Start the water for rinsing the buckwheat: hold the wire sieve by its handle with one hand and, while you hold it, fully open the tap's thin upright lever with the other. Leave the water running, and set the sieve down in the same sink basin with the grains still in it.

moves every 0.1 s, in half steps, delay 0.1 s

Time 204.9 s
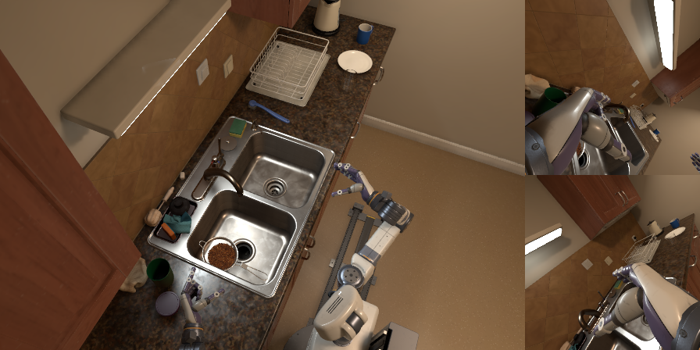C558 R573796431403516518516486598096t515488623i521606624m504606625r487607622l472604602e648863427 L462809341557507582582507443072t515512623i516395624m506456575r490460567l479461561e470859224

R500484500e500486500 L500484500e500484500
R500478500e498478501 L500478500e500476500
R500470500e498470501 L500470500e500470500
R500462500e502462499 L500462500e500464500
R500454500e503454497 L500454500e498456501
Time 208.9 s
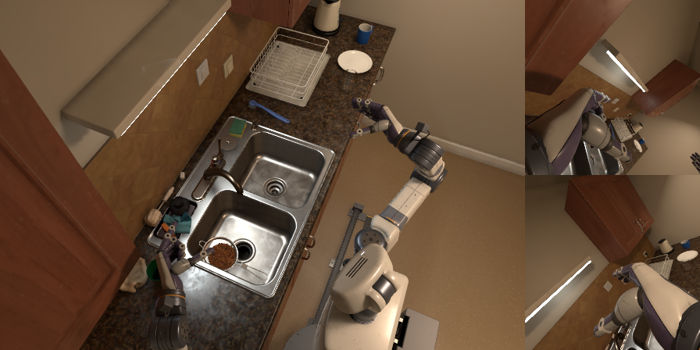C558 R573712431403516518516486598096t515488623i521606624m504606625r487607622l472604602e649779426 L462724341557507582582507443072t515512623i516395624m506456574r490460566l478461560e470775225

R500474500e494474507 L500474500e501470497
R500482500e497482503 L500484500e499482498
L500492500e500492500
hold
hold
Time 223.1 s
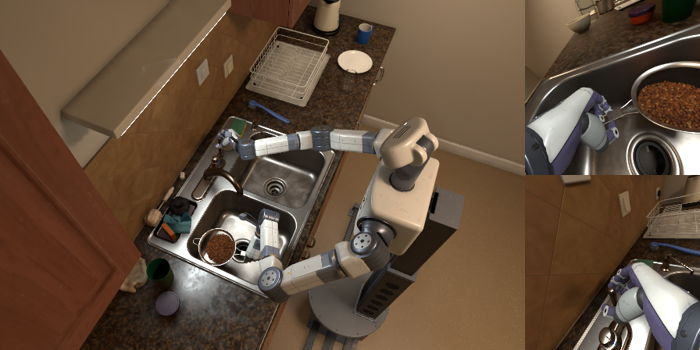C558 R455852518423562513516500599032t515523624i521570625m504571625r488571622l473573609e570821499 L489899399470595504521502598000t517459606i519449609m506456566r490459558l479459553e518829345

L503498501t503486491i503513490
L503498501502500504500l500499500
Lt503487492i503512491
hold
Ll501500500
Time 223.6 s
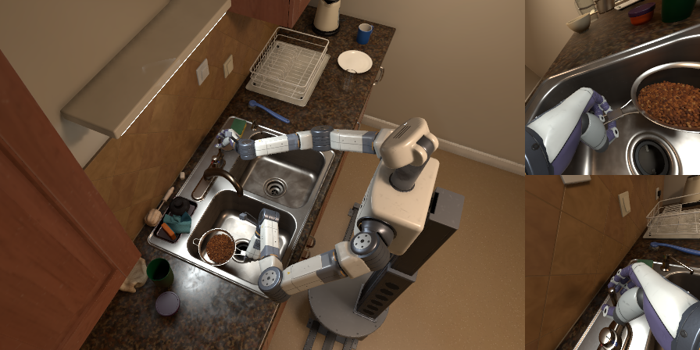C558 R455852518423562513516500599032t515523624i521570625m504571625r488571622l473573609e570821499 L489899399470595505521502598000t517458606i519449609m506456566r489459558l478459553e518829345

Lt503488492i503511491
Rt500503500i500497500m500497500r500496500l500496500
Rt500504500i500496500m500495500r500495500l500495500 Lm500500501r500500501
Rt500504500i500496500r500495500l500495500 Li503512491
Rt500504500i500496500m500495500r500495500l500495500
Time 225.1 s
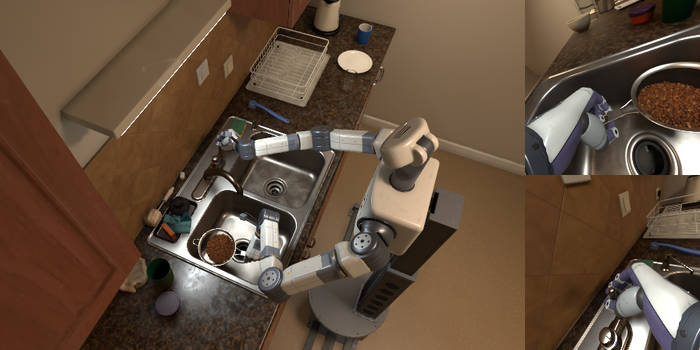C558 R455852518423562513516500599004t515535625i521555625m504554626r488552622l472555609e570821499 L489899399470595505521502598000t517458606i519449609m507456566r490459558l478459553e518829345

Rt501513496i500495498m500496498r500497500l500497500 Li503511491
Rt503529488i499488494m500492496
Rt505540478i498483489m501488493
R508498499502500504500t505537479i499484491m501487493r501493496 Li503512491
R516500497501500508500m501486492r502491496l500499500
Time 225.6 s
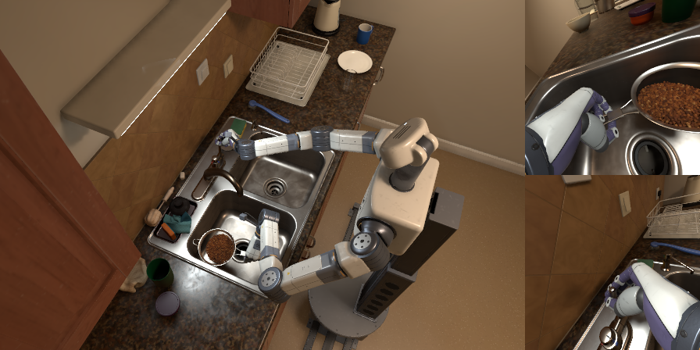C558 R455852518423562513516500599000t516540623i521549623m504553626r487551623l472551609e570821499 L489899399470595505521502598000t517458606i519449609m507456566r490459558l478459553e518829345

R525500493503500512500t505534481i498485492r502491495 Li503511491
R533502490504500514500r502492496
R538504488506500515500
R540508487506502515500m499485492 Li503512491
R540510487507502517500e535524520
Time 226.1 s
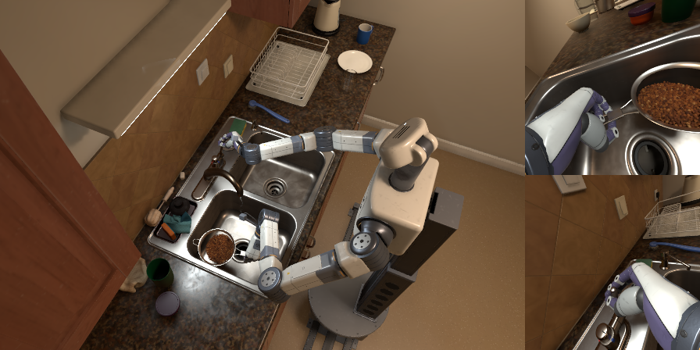C558 R460852516417553515516497599000t515541623i521548623m506553626r488550622l472550609e577827503 L489899399470595505521501598000t517458606i519449609m507456566r490459558l478459553e518829345

R540514487505500517500 Li503511491
R538516488505500517500
R535518489504500515500m497485491e534534503
R531516491506500513500i498484492e529534496 Li503512491
R525516493504500509500e526532495
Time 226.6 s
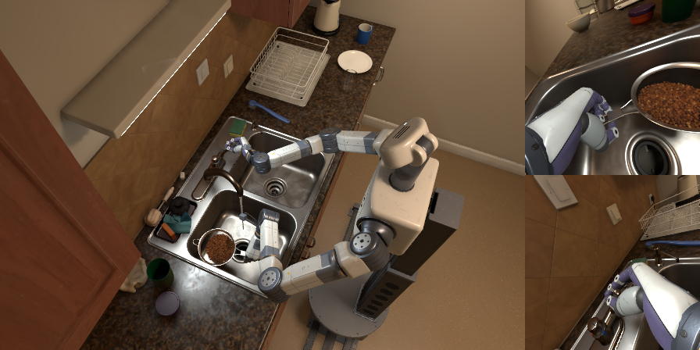C558 R467855513410540518517493598000t515542623i521549623m507552626r488548621l472550609e583834504 L489899399470595505521501598000t517458606i519449609m507456566r490459558l478459553e518829345

R518510497502500506500e518520497 Li503511491
Ri498483491m499484491l501499500
Rm499484490
Li503512491
R514508496r501496498
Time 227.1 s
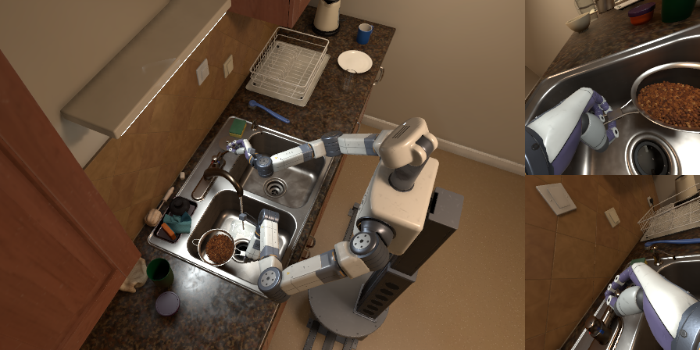C558 R468856512409536520518492598000t516542623i521549624m503553626r488547621l473549609e585836504 L489899399470595505521501598000t517458606i519449609m507456566r490459558l478459553e518829345

Rm503483490 Li503511491
hold
Rt505533482
Rm501482489 Li503512491
Rm501481489
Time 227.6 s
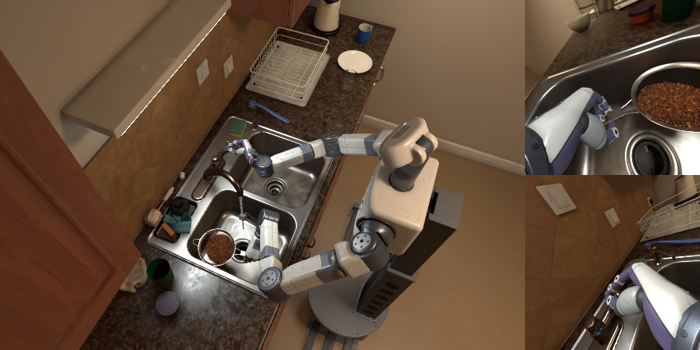C558 R468856512409536520518491598000t516542623i521549624m504554626r488547621l473549609e585836503 L489899399470595505521502598000t517458606i519449609m507456566r490459558l478459553e518829345

Li503511491
Rm501481488
Ri498482491
Li503512491
Rr500497499
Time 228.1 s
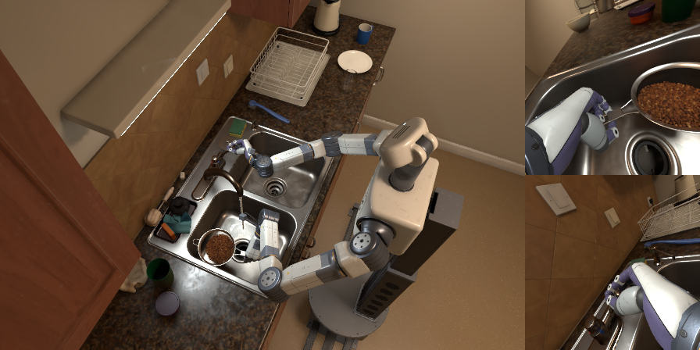C558 R468856512409536520518491598000t516542623i521549624m503554626r488547621l473549609e585836503 L489899399470595505521502598000t517458606i519449609m507456566r490459558l478459553e518829345

Rm502480488 Li503511491
hold
Ri498482490r501497499
Rm501480487 Li503512491
Rm501479487
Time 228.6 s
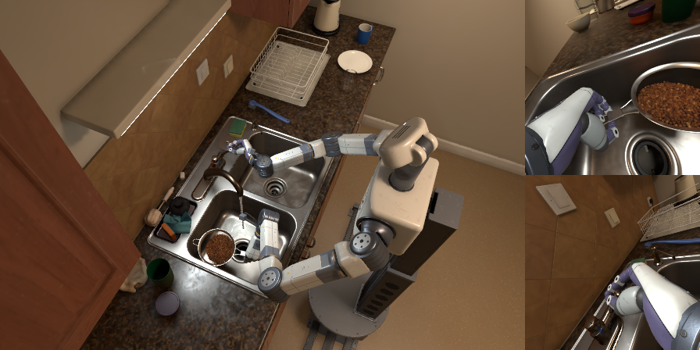C558 R468856512409536520518491598000t516542623i521549624m505554626r488546621l473549609e585836503 L489899399470595505521502598000t517458606i519449609m507456566r490459558l478459553e518829345

Li503511491
hold
hold
Rt504533482 Li503512491
hold
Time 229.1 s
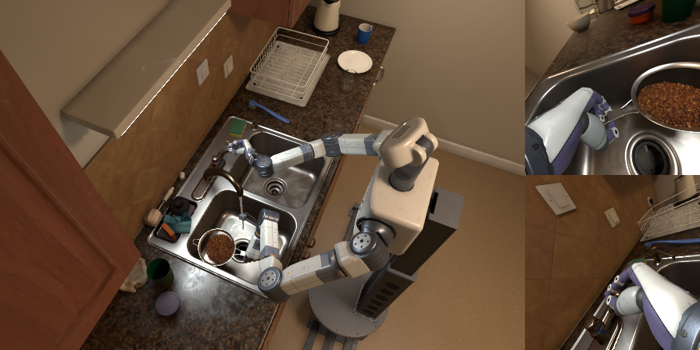C558 R468856512409536520518491598000t516542623i521549624m504554626r488546621l473549609e585836503 L489899399470595505521502598000t517458606i519449609m507456566r490459558l478459553e518829345

Rm502479486 Li503511491
hold
Rt502524489i498487494m501485491r500499500
Rt501507498i499496499m501495498 Li503512491
Rt500499500i499502500m500501500r500502500l500501500
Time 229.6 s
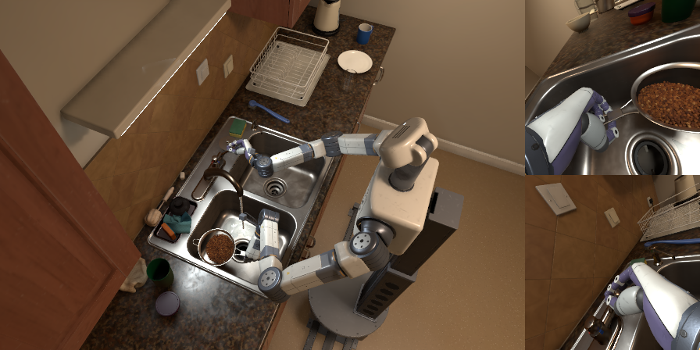C558 R468856512409537520518492598000t516542623i524548624m505554626r488545621l473549609e585836503 L489899399470595505521502598000t517458606i519449609m507456566r490459558l478459553e518829345

Rt499497500i497504500m499503500r500504500l500504500 Li503511491
Rt499495499i500506500m499506499r500508500l499506500
Rt498482500i501513501m500518498r499523502l499522500
Rt497476499i499519501m500517498r500526502l499521501 Li503512491
Rt498479500i499518501m500514499r500520500l500517500
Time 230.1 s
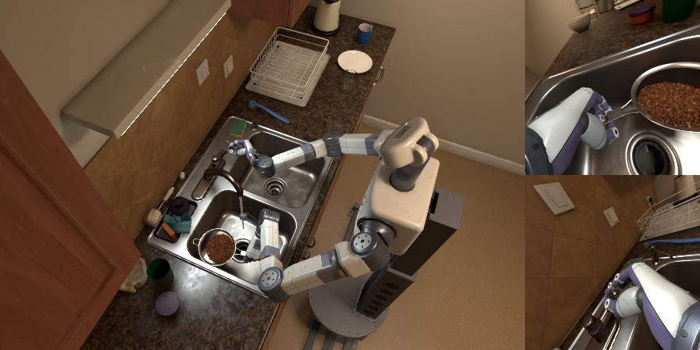C558 R469857512409537519518492598019t516529624i522559625m504567626r488560622l471562610e586837504 L489899399470595505521502598000t517458606i519449609m507456566r490459558l478459553e518829345

Rt499494500i499512500m500504500r500509499l501510499 Li503511491
Rt500502501
hold
Li503512491
hold
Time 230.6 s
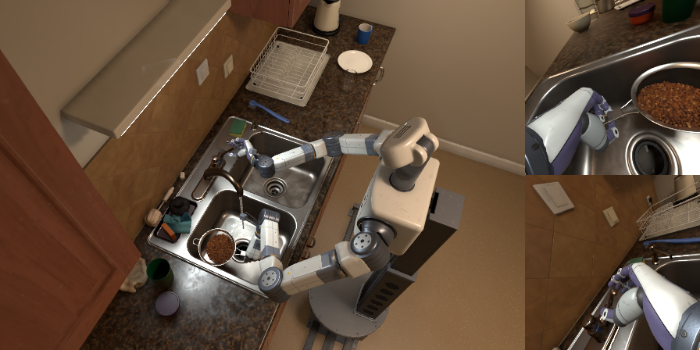C558 R469857512409537519517492598041t515518624i521574625m504575625r487575621l472577609e586837504 L489899399470595505521502598000t517458606i519449609m507456566r490459558l478459553e518829345

Rt500501500 Li503511491
L501502497499502503500
L501522491496508502500
L498544486496516500500i503512491
L497566477493522499500
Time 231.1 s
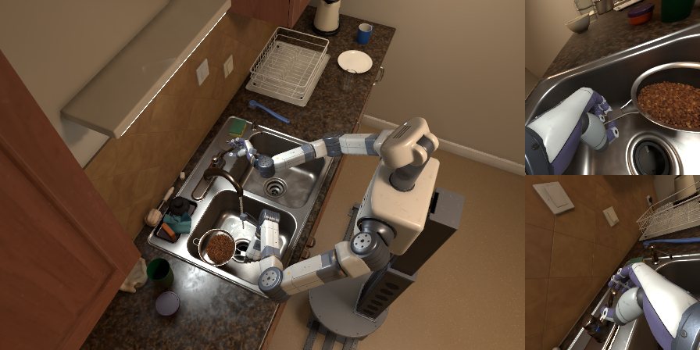C558 R469857512409537519517492598040t515519625i521574625m504574625r487575621l472577609e586837504 L489902398470595504525503597000t517458606i519449609m507456566r490459558l478459553e519830345

R504496498 L496572476492524497500i503511491
R516484497e517512504 L498568481491518489500
R533470497t500498500i500503500m500502500r500503500l500502500e530520509 L499556492491510480500
R548458495 L500546500491502473500i503512491
R557450495499500498500t500495500i500505500m500505500r500505500l500505500 L500542504493500468500e499506538
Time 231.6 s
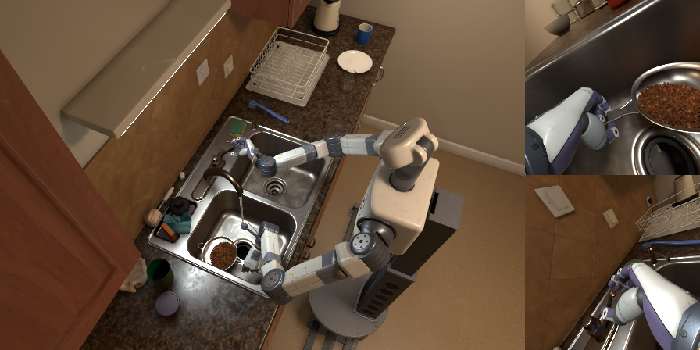C558 R474853511409537519517492598042t515519625i521575625m504575625r487576621l472578609e590839506 L489918393482598501539506592000t517458606i519449609m507456566r490459559l478459553e521834347

R565448498498502494500 L498540505493498464500t503485490i503514489
R571448502494502492500t500495500i500505500m500505500r500505500l500504500 L494540507494498466500m500500499
R580448509493504488500l500503500 L496534506494498470500r500499500
R587450515491506484500t500495500i500505500m500505500r500505500e542486543 L499522503495500478500i503514489r500499499
R594450516491506480500l500502500e541482544 L501510502t503484490l500500499
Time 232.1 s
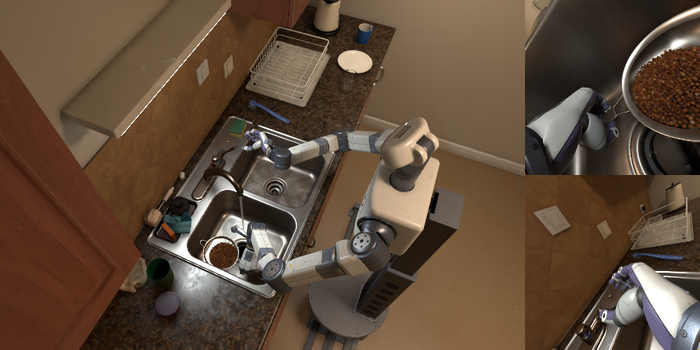C558 R489841511411542519519495598053t515513625i521581625m504581625r487582621l472583609e599839513 L489927394508600495539501592000t517458606i520450608m507456566r490458559l478459554e522835356

R592450517491506480500t500495500i500504500m500505500r500505500l500505500e537478541
R590452516489506481500r500503500e535480535 Li503514488
R582456515490506482500t500495500i500505500m500505500r500505500l501502500e531480530 Lt503486491i503512490m500499498r500499498l500499498
R566464513494504485500m500503500r500503500l501501500e523482523 Lt502490493i502509492m500500497
R546474511495504489500e513486516 L500502500t502492494i502507494m500500497r500499498l500499498
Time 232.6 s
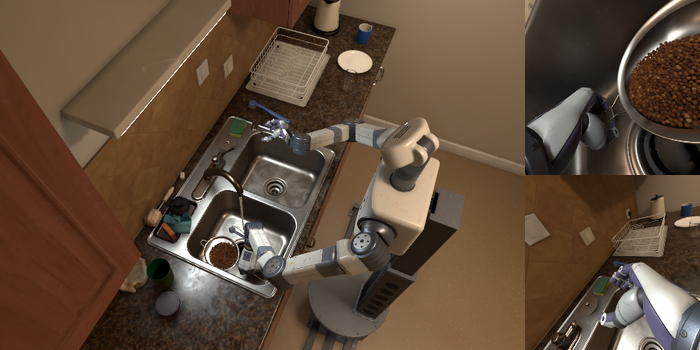C558 R514829516421558519524499597067t515506625i521588625m504588625r487589621l473589609e609834524 L489928395513599494539500592000t517458606i519449608m507455564r490457557l478459552e522836358

R525486507l500502500 Lt502495496i502505496m500499497r500499498l500499498
Rl500502499 Lt501501499i501500499m500499497r500499498
Lm500500501r499500500l501500500
Li499499499m500501504r500501503l501501502
Rl499503499 Lm500502505r500502504l501502504
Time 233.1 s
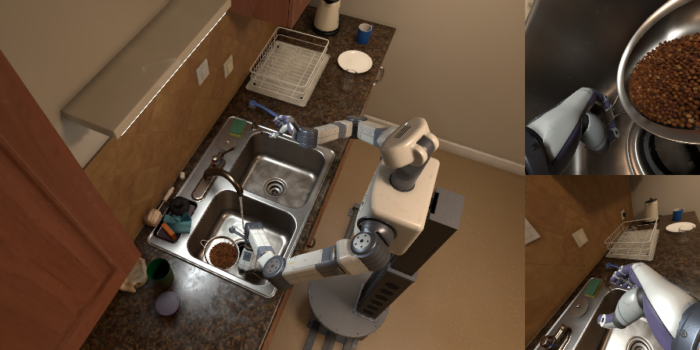C558 R519827517424561520525500597070t515505625i521589625m504589625r487590621l474588609e610833525 L489929395513599494539500592000t517460605i520448607m507455561r490456555l478458550e522836358

Lm500501505r500502504
Li500501500m500501503r500500502l501501502
Lt500504501i500496501r500500502l501500502
Lt498515503i499485502m500500502r500502503l500500502
Lt499521502i497477501m500500508r500501503l501502503
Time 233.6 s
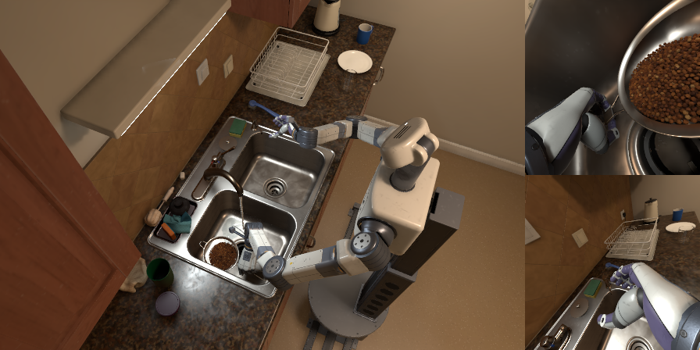C558 R519827517424561520525500597070t515505625i521589625m504589625r487590621l473589609e610833525 L489928395512599494539500592000t517461605i520445608m507456566r490458560l479459554e522836358

Lt499518501l501502503
Lt500511501i497489499m499500507r500500502l501502503
Lt500504499i499497499r500500502l500500502
Lm499499505r500500502
L499502498t500502499i500498499m500499506r500500502l500499501
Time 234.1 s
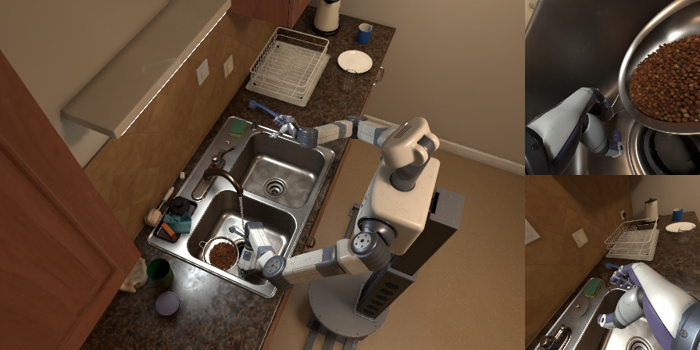C558 R519827517423561520525500597070t515505625i521589625m504589625r487590621l473589609e610833525 L489928395512599494539500592027t516482607i516424608m506457572r490460564l479462558e522836358

L499482498501500502500
L501458497502500506500i499499500l500500501
L499426498507500510500m500499501
L502402499508502514500t499504504i499496506m500500498e475456443
L505392496508502518500t499508512i499487517m500500497e476450439
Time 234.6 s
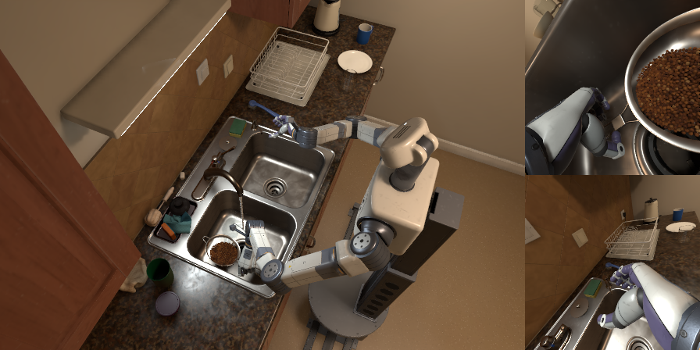C558 R518827517424561520525500597070t515505625i521589625m504589625r487590621l473589609e610833525 L489920395509600496539500592030t516484607i516422608m506456577r490460566l478461560e520833352

L508388492510504522500t499515516i500487516e481452436
L512396488514506527500t498513513i500492510e490458430
L513400486517508530500t502508506i500496502e497460427
L516412482518508531500t501502502e504468433
L518418481519508533500t501501500i500498500e507470436
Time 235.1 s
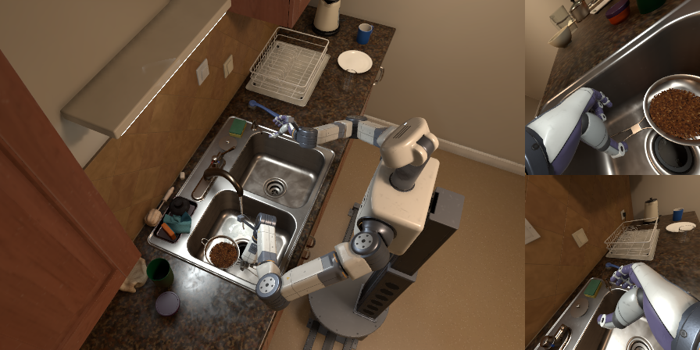C558 R518827517423561520525500597070t515505625i521589625m504589625r487590621l473589609e610833525 L491891393485599508544499590053t516500624i515407625m506456575r490460566l478461560e516820332

L518424481520508535500e509470440
L516426482520508535500t499501500
L516426482521508533500
L516426482521508533500
L516426482519508533500
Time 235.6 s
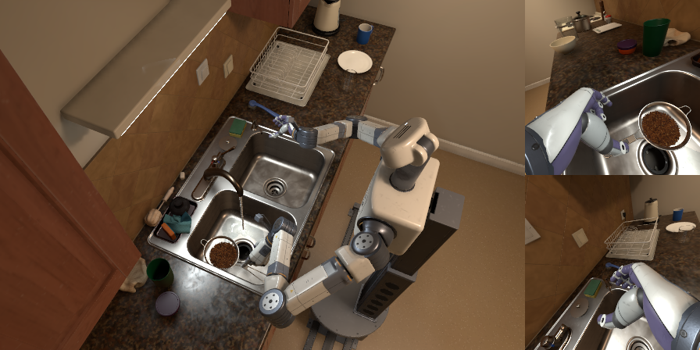C558 R518827517423561520525500597070t515505625i521589625m504589625r487590621l473589609e610833525 L494873389461589524550498586055t515501624i515405625m506456575r490460566l478461560e519814321

L514430483519508533500e531498450
L512442486515508529500e535510454
L509458490511506521500e531512465
L504476494e517508484
hold
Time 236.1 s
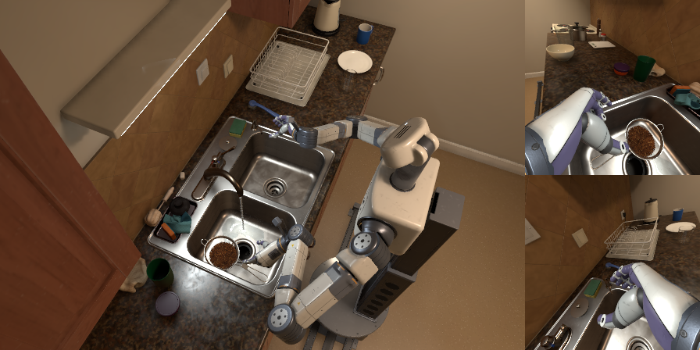C558 R519826517423561520525500597070t515505625i521589625m504589625r487590621l473589609e610833525 L497856386442572539556500583055t515501625i515405625m506456575r490460566l478461560e527814308

L498500501501500502500
hold
hold
L502500499
hold
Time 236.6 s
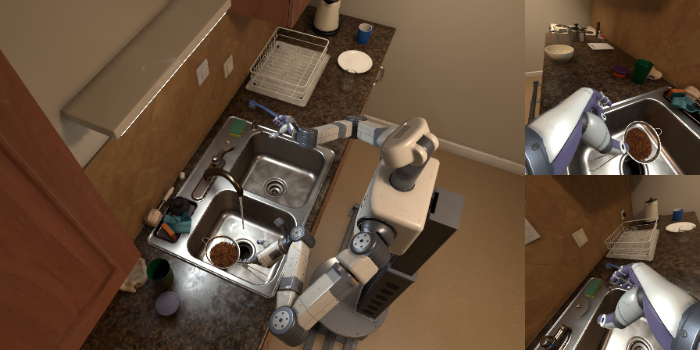C558 R518827517424561520525500597070t515505625i521589625m504589625r487590621l473589609e610833525 L497856386442571540556500583055t515501625i515405625m506456575r490460566l478461560e527814308

hold
hold
hold
hold
hold
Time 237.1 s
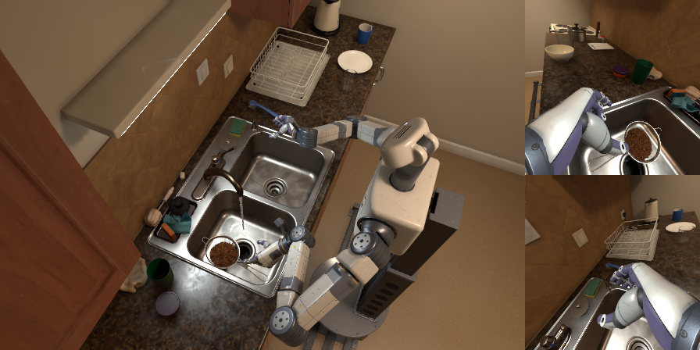C558 R518827517424561520525500597070t515505625i521589625m504589625r487590621l473589609e610833525 L497856386442571540556500583055t515501625i515405625m506456575r490460566l478461560e527814308

hold
hold
hold
hold
hold
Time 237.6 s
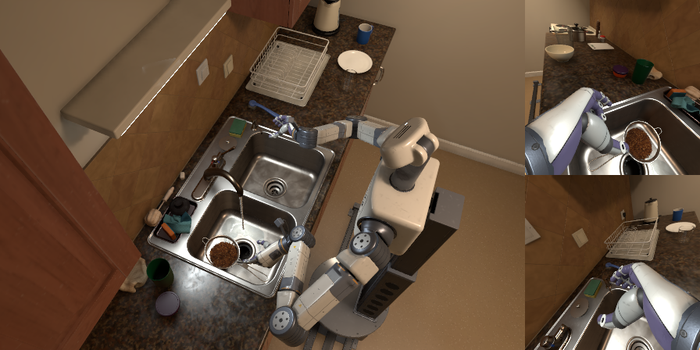C558 R518827517424561520525500597070t515505625i521589625m504589625r487590621l473589609e610833525 L497856386442571540556500583055t515501625i515405625m506456575r490460566l478461560e527814308

hold
hold
hold
hold
hold
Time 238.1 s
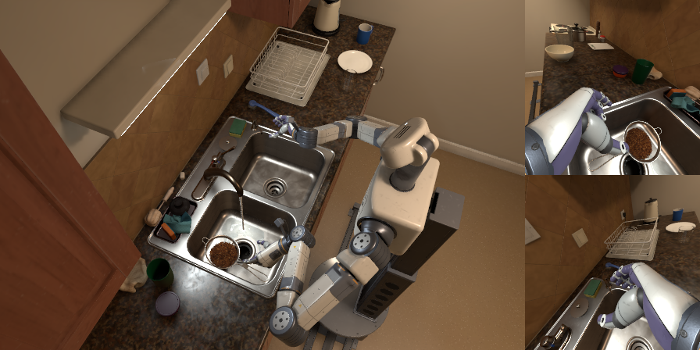C558 R518827517424561520525500597070t515505625i521589625m504589625r487590621l473589609e610833525 L497856386442571540556500583055t515501625i515405625m506456575r490460566l478461560e527814308

hold
hold
hold
hold
hold
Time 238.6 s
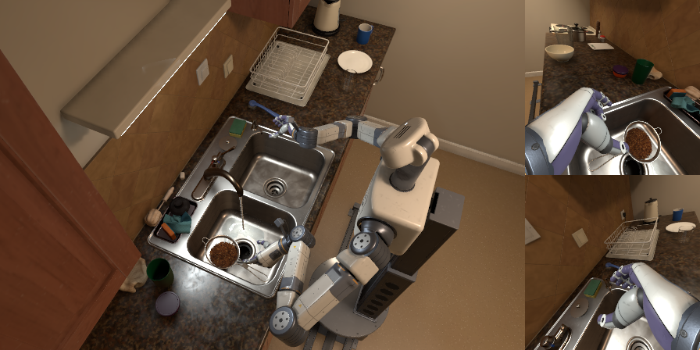C558 R518827517424561520525500597070t515505625i521589625m504589625r487590621l473589609e610833525 L497856386442571540556500583055t515501625i515405625m506456575r490460566l478461560e527814308

hold
hold
hold
hold
hold
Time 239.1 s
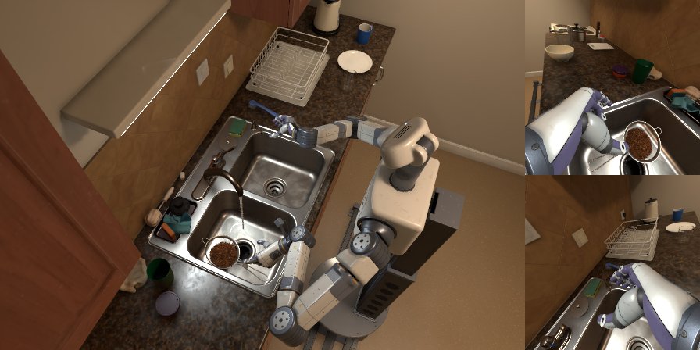C558 R518827517424561520525500597070t515505625i521589625m504589625r487590621l473589609e610833525 L497856386442571540556500583055t515501625i515405625m506456575r490460566l478461560e527814308

done
